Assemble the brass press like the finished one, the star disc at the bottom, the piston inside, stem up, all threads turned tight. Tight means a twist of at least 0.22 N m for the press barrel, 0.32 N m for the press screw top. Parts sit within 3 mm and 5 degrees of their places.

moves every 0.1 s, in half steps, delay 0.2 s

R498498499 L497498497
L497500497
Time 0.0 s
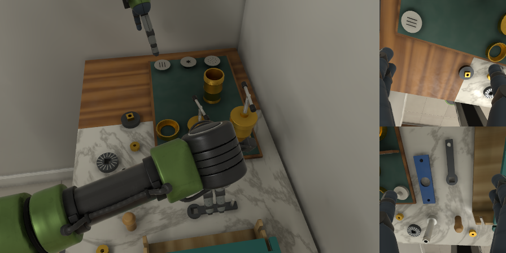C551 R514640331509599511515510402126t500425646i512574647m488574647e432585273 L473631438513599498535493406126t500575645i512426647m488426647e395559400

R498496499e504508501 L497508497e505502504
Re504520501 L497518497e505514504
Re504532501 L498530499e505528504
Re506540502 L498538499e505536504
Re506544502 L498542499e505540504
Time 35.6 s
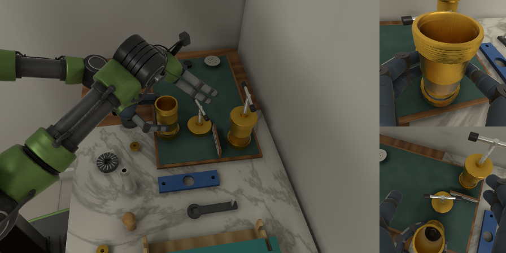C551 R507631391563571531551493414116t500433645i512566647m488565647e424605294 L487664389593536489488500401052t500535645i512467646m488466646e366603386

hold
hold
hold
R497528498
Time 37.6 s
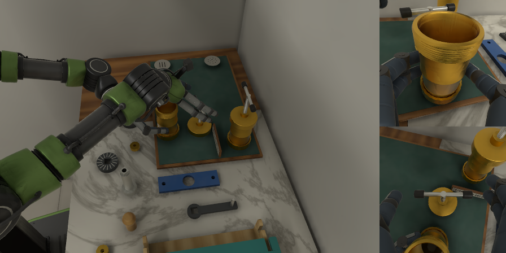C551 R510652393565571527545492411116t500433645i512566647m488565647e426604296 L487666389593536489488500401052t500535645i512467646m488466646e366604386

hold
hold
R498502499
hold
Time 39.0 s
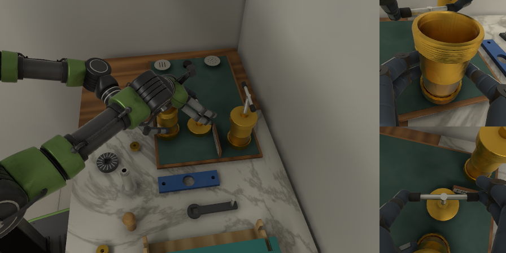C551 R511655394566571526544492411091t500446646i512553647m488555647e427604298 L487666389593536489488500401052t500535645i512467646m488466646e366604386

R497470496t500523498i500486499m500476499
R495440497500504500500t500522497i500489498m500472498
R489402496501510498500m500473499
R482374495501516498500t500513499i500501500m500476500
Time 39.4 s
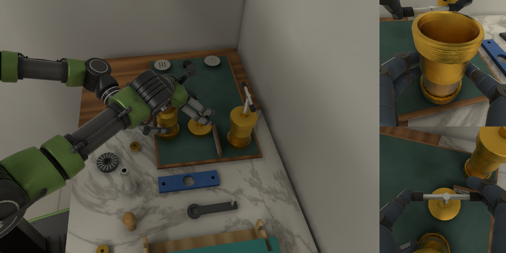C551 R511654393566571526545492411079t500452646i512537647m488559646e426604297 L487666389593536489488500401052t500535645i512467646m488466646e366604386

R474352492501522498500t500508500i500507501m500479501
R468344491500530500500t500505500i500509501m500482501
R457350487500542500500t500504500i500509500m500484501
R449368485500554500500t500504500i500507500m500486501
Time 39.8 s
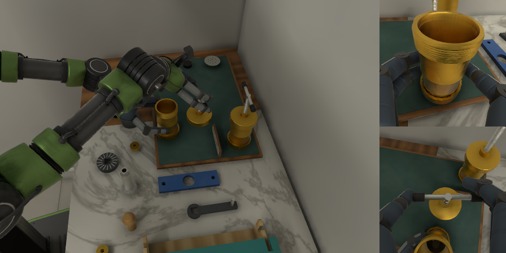C551 R508636393568570521537492408079t500452645i512537647m488559646e425604297 L487666389593536489488500401052t500535645i512467646m488466646e366604386

R443414484501560498500t500504500m500487501
R443460484503560499500t500507500i500501500m500483501
R451508486503552499500t500512500i500496500m500480501
R461534487501540498500t500518499i500491499m500477500
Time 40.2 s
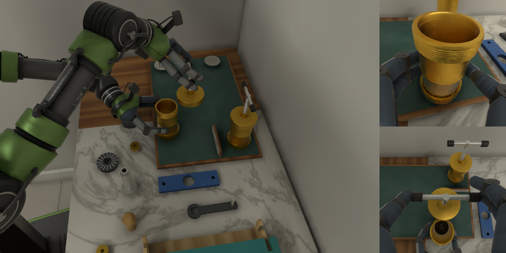C551 R501618391571571503512492401085t500449645i512545647m488557646e425604300 L487666389593536489488500401052t500535645i512467646m488466646e366604386

R474540492500528500500
R482532495t500517499i500496499m500480500
R490518497500510500500t500512500i500502500m500483500 Lt500488498i500512497
R493508496500504500500t500508501i500506501m500485501
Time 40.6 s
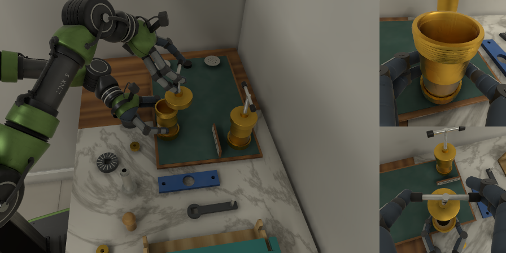C551 R496622389570571488491492401080t500450645i512537646m488557646e424604301 L487666389593536489488500401052t500535645i512467646m488466646e366604387

Rt500506501i500507501m500486501
Rt500505501i500506500m500487501
Rt500506500i500503500m500487501
Rt500511500i500498500m500482501
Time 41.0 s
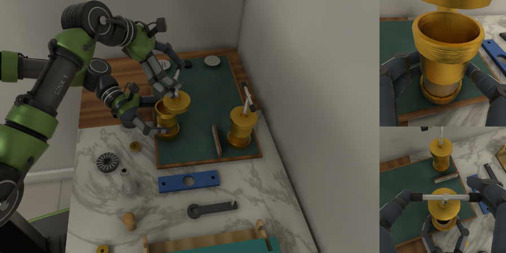C551 R495624388570571486488492401084t500449645i512543647m488557646e424604301 L487666389593536489488500401052t500535645i512467646m488466646e366604386

Rt500518499i500492500m500478500
Rt500522498i500490499m500475499
Rt500520499
R499498497t500515500i500499500m500480501
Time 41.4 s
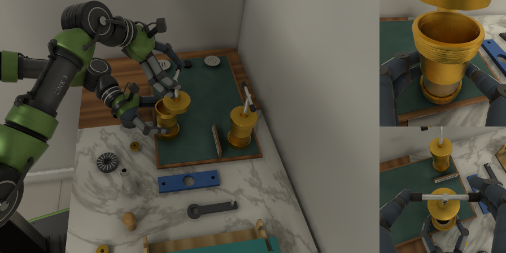C551 R495624388569571486489492401082t500450645i512540647m488556646e424604300 L487666389593536489488500401052t500535645i512467646m488466646e366604386

Rt500510500i500505500m500482501
Rt500507500i500508500m500484501
Rt500505500i500508500m500486501
Rt500504500i500506500m500487501
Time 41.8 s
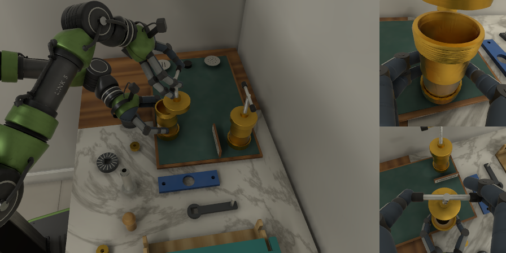C551 R495624388569571486489492401080t500451645i512538646m488558646e424604300 L487666389593536489488500401052t500535645i512467646m488466646e366604386

hold
Rt500508500i500499500m500483500
R487498499t500514500i500495500m500480500
R468500505t500515500i500494500m500479500
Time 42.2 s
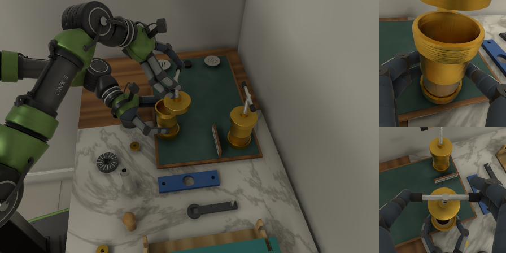C551 R495624388569571486489492401085t500449645i512545646m488557646e424604300 L487666389593536489488500401052t500535645i512467646m488466646e366604386

R453502506i500496500m500482501
R452506508t500512500i500499500m500483501
R462510506t500510500i500503500m500485501
R476516502t500507500i500504500m500486500
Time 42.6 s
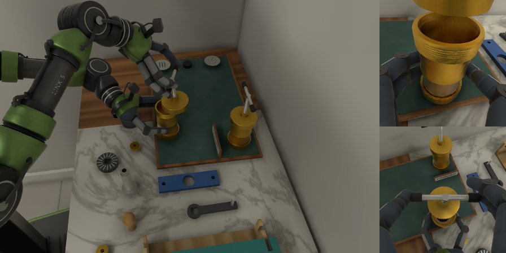C551 R491624389570571486489492401082t500450645i512540646m488557646e423604300 L487666389593536489488500401052t500535645i512467646m488466646e366604386

R488520500i500504500
R494522499m500487501
R497518498t500509500m500486501
Rt500510500i500499500m500483501
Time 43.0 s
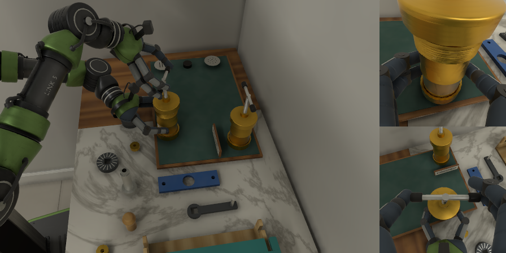C551 R488627390570571486488492401084t500449645i512543646m488556646e422604299 L487666389593536489488500401052t500535645i512467646m488466646e366604387

Rt500511500i500498500
hold
Rm500484501
hold
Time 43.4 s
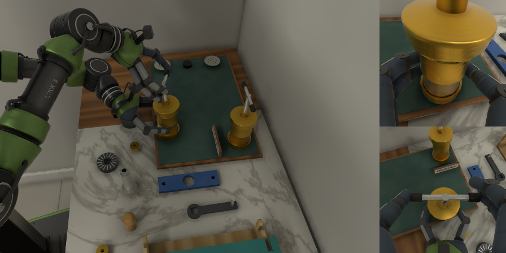C551 R488629390569571486489492401083t500449645i512542646m488557646e422604299 L487666389593536489488500401052t500535645i512467646m488466646e366604387

Rt500510500m500485501
R494498499501500503500t500505500m500492501 Lt500480496i500518496m500518496
R488496500500500509500t500499500m500499500 Lt500470491i500525493m500526493
R480494498497502517500t500498500i500502500m500501500
R473490494496502523500t500497500i500503500m500502500 Lt500469490i500526492m500526492
R471488482495504529500t500497500i500505500m500504500
R473488466494504536500t500493500i500513500m500507500
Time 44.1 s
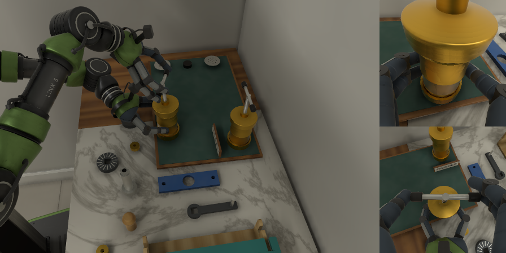C551 R485629390565575485489490401087t500447645i512543646m488558646e422604300 L487666389593536489488500401050t500535645i512468646m488467646e366604387

R488488464494500531500t500490500i500517500m500509500
R514492476496494523500i500514500m500504501
R546494484498486512500m500499501
R572498486500482504500t500499501m500495501
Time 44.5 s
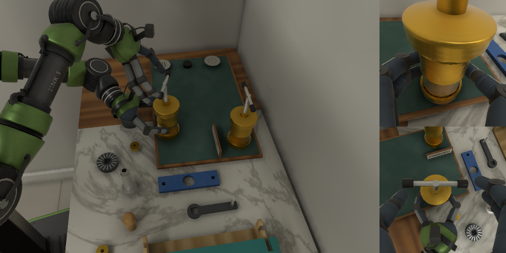C551 R483628386553583483489486402105t500439645i512557647m488566646e423604301 L487666389593536489488500401050t500534645i512468646m488467646e366604387

R586498470499478502500m500496500
R584500449500478500500
R569500426500478500500
R546500411501478498500t500502500
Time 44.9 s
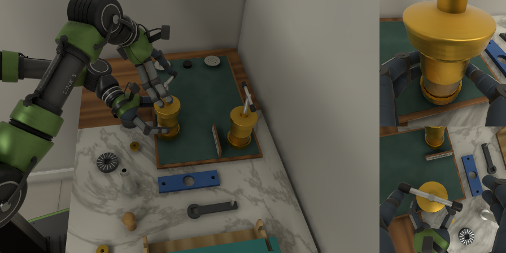C551 R493627384551585487499485401109t500436646i512561647m488562647e426604300 L487666389593536489488500401050t500535645i512468646m488467646e367604387

R517500404501478498500
R488498406499478497500
R461498418498478499500t500503501
R439500438498478499500
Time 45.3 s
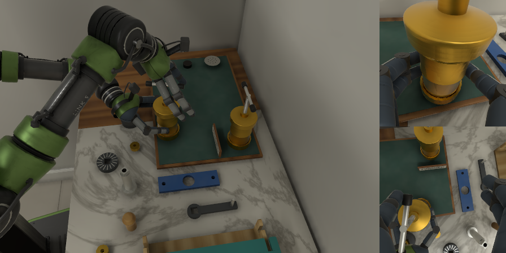C551 R500628371552585494511486402109t500435645i512561647m488562647e421605291 L487666389593536489488501401050t500535645i512468646m488467646e366604387

R424500464500478500500t500503501
R417500492500478500500t500503500
R421500522500478500500
R431500549499478502500
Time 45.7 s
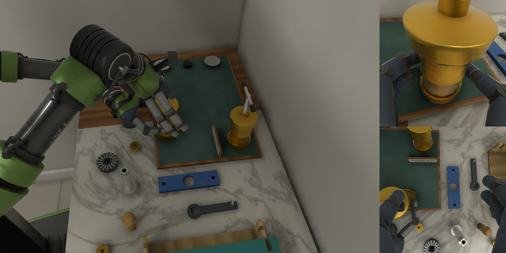C551 R492627362553585500522485404107t500437646i512561647m488562647e413605281 L487666389593536489488501401050t500534645i512468646m488467646e366604386

R451500571500476500500t500499500
R475500589500476500500t500498500
R503500596500476500500t500496500
R532500594500476500500t500495499
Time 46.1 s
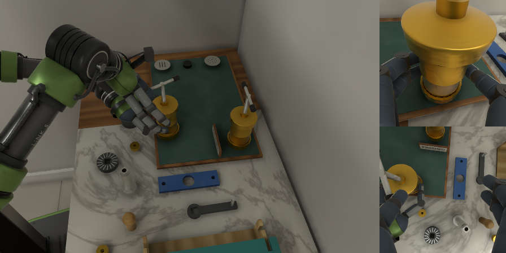C551 R482628369553585505533485407104t500441646i512561647m488562647e415605282 L486666389593536489488501401050t500534645i512468646m488467646e366604386

R558500581500476500500t500494499
R579500563500478500500t500493498 Lt500471491i500527492m500527492
R597498536500478500500t500494499
R603496509502478501500t500496499
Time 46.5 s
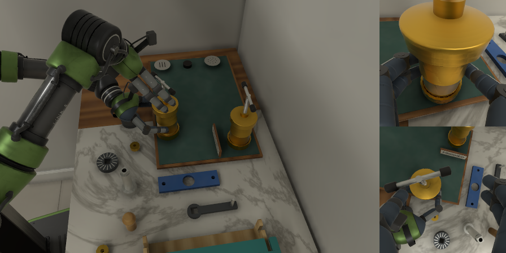C551 R486628383552585512545485412106t500438646i512561647m488562647e422605293 L487666389593536489488500401050t500534645i512467646m488466646e367604387

R599496480502478501500
R588498453502478501500t500501500
R569498431501478498500
R544500414501478498500t500504501
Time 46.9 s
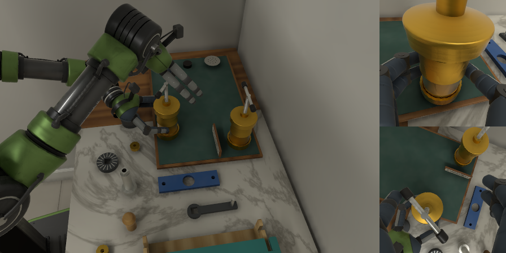C551 R501628386550585518555485418112t500432644i512561647m488562647e429604299 L487666389593536489488500401050t500534645i512467646m488467646e366604387

R513500411501478498500t500505501
R485500413500478500500t500506502
R458500428498478499500
R436500446498478499500t500505501
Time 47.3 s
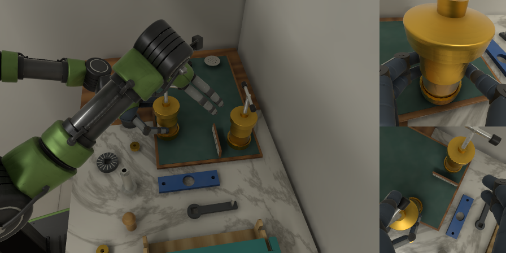C551 R508628374547585524564486424111t500434645i512561647m488562647e428604295 L487666389593536489488501401050t500534645i512467646m488467646e366604386

R421500474498478499500
R412500501498478499500
R416500531500476500500
R429500557499476502500t500498500
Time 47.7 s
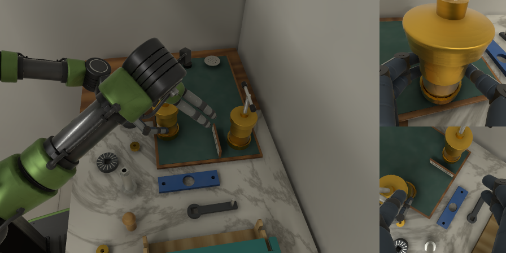C551 R498628367545584530573485433104t500440646i512561647m488562647e420605289 L486666389593536489488501401050t500534645i512467646m488467646e366604386

R451500578499476502500t500497500
R477500595499476502500t500495499
R500500594500478500500t500494499 L501498498
R518500581500478500500
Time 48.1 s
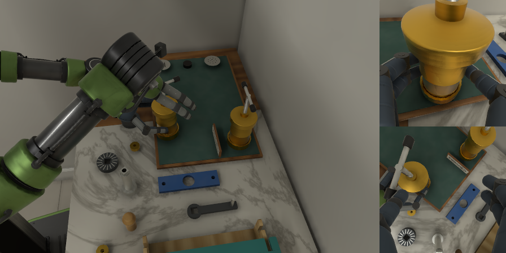C551 R489628375541585534580485441103t500442647i512561647m488562647e421605291 L486666389593536489488501401050t500534645i512467646m488467646e366604386

R522498558502480501500t500494499
R518496533t500496499
hold
hold
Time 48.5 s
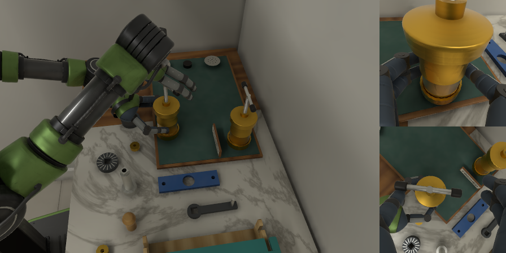C551 R491628387536585538586485451109t500436646i512561647m488562647e429604298 L487666389593536489488500401050t500534645i512467646m488467646e366604386

R500498500501500498500
Rt500501500
Rt500502500
R497500498502498501500t500510501i500492500m500492500
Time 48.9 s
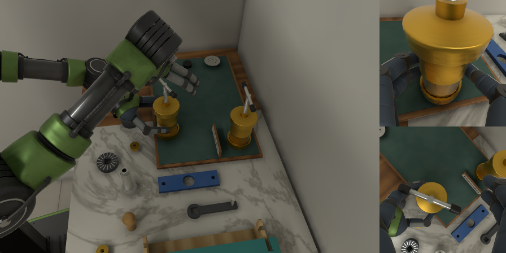C551 R492628388536585539587485453111t500434645i512561647m488562647e430604299 L487666389593536489488500401050t500534645i512467646m488467646e366604387

R491504500503494502500t500514501i500488500m500488500
R487506502505488503500t500514501i500488500m500488500
R482508504507486504500t500513500i500488500m500488500
R482508504507484504500t500512500i500495500m500495500
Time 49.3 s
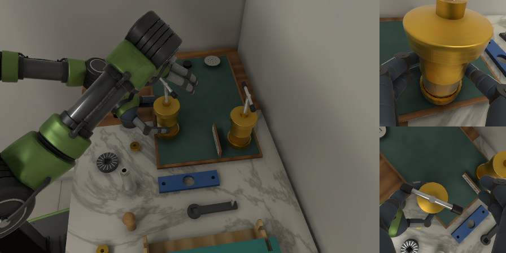C551 R492628388535585541588486454094t500442645i512553647m488553647e429604299 L487666389593536489488500401050t500534645i512467646m488467646e366604387

R482508504509484505500t500505500i500495500m500495500
R485506503507488504500t500501500i500499500m500499500
Rt500504500i500496500m500496500
R494502499502500501500t500507500i500494500m500494500
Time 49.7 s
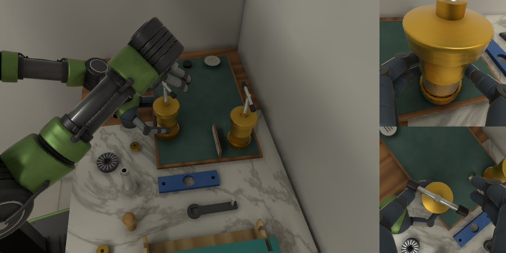C551 R489630389528583547592490462076t500452645i512545647m488545647e429604298 L487666389593536489488500401050t500534645i512467646m488467646e366604387

R496500500500506500500t500508500i500493500m500493500
R497498498500512500500t500504500i500497500m500497500
R498498499500518500500t500499500i500502500m500501500
R498498499500528500500
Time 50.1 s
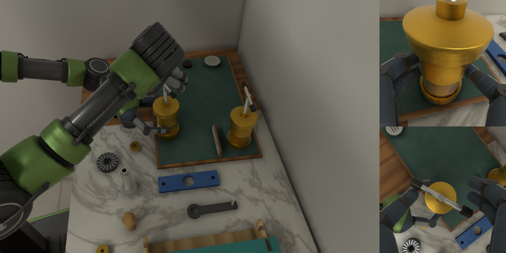C551 R488630390528583547592491461064t500459645i512539647m488540647e428604298 L487666389593536489488500401050t500534645i512467646m488467646e366604386

R497498501500538500500t500497500m500502500
R497498501500546500500
R497498501500552500500
R497498501501554498500
